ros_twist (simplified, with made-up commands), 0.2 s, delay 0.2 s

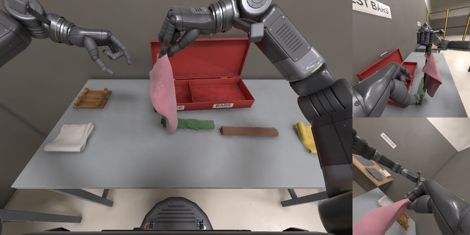R 432 35 1237, -2 62 -78, -19 77 61, 0, tips 10 39 126, 17 50 125, 7 45 63, -10 43 56, -22 42 51. L 465 176 1186, -34 -51 -79, -55 79 -27, 30, tips 15 -15 124, 15 -78 125, 6 -43 74, -10 -40 66, -21 -39 60. Base. Head 0 49. Camera 85 1 1397, 64 0 -77, 0 -100 0

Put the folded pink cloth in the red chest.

right_twist: {linear: {x: 0.000, y: -0.002, z: 0.000}, angular: {x: 0.00, y: 0.00, z: 0.00}}
right_gripper: {position: 0.000}
right_thumb: {thumb_x: 0.000, thumb_y: 0.000, thumb_z: 0.000}
right_index: {index_x: 0.000, index_y: 0.000, index_z: 0.000}
right_middle: {middle_x: 0.000, middle_y: 0.000, middle_z: 0.000}
right_ring: {ring_x: 0.000, ring_y: 0.000, ring_z: 0.000}
right_little: {little_x: 0.000, little_y: 0.000, little_z: 0.000}
left_twist: {linear: {x: 0.011, y: -0.111, z: 0.007}, angular: {x: 0.24, y: 0.58, z: -0.21}}
left_gripper: {position: 0.026}
left_thumb: {thumb_x: 0.001, thumb_y: -0.017, thumb_z: 0.000}
left_index: {index_x: 0.000, index_y: 0.017, index_z: 0.000}
left_middle: {middle_x: 0.000, middle_y: 0.000, middle_z: 0.000}
left_ring: {ring_x: 0.000, ring_y: 0.000, ring_z: 0.000}
left_little: {little_x: 0.000, little_y: 0.000, little_z: 0.000}
cmd_vel: {linear: {x: 0.000, y: 0.000}, angular: {z: 0.00}}
head: {pan: 0.00, tilt: 0.00}
